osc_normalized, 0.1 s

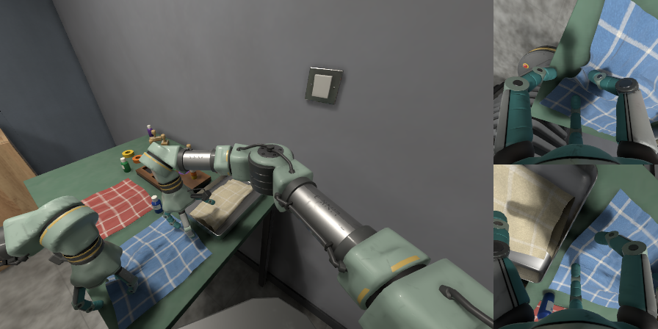R 534 17 34, -12 -14 -98, -57 82 -4, 108, tips 0 -103 135, 35 20 146, -36 21 147. L 413 205 18, -4 -1 -100, 100 8 -4, 54, tips 0 31 148, 35 -21 146, -28 -16 148. Base. Head -19 35. Camera 110 -26 534, 78 -27 -57, -32 -95 0

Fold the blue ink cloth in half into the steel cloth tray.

[0.000, 0.000, 0.000, 0.000, 0.000, 0.000, -0.52, 0.000, 0.000, 0.000, 0.000, 0.000, 0.000, 0.000, 0.000, 0.000, 0.000, 0.000, 0.000, 0.000, 0.000, 0.000, 0.43, 0.000, 0.000, 0.000, 0.000, 0.000, 0.000, 0.020, 0.012, -0.004, 0.000, 0.000, 0.000, 0.000, 0.000]
